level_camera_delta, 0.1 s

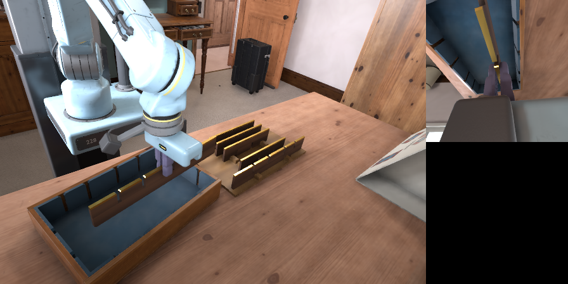R -64 332 394, 0 100 0, 76 0 -65, 5. Camera 460, 5 56 83, 100 -9 0

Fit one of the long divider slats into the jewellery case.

R477506478499498500495
